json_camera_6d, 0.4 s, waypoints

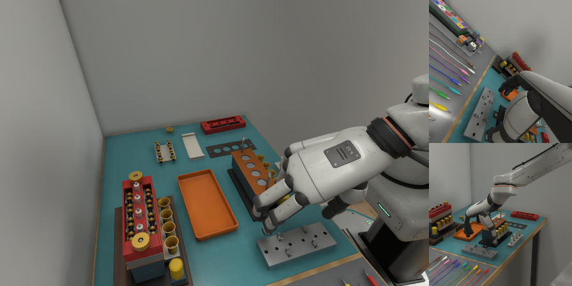R 162 140 460, -8 66 74, -98 9 -18, 109, tips 21 3 177, 34 133 178, 9 134 178, -14 57 94, -30 55 85. Base. Camera 462, 1 -81 -59
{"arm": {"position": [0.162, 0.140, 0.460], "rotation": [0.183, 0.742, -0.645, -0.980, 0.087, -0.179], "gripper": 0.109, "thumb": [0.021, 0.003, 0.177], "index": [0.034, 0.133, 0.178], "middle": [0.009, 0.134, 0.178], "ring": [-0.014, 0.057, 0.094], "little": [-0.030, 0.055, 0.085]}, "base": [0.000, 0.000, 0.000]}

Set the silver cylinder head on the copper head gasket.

{"arm": {"position": [0.167, 0.146, 0.442], "rotation": [-0.111, 0.718, -0.687, -0.994, -0.088, 0.069], "gripper": 0.071, "thumb": [0.021, 0.023, 0.177], "index": [0.034, 0.113, 0.178], "middle": [0.009, 0.113, 0.178], "ring": [-0.015, 0.058, 0.094], "little": [-0.030, 0.055, 0.085]}, "base": [0.000, 0.000, 0.000]}
